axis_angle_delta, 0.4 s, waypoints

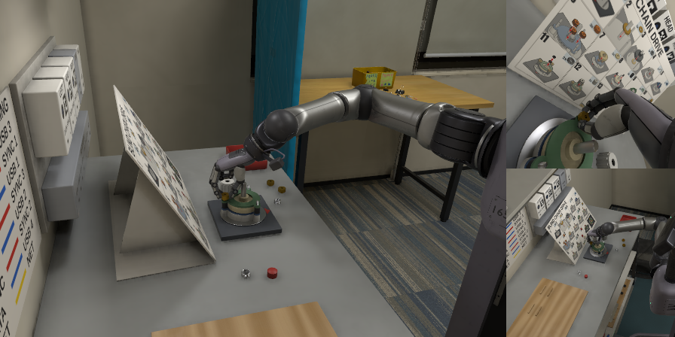R 441 -462 73, 9 -6 -99, 81 -57 11, 11, tips 12 28 104, 20 52 105, 5 50 105, -8 35 48. Base. Camera 872 263 546, -51 -74 -43, -83 56 4

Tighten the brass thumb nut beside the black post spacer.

position: 0.2 0.0 0.2; rotation: -0.02 0.00 -1.00 48.6; gripper: 0.0; thumb: 0.4 1.9 -0.7; index: -0.2 -1.0 -0.4; middle: -0.1 -1.1 -0.5; ring: 0.0 0.1 -0.1
base: 0.0 0.0 0.0
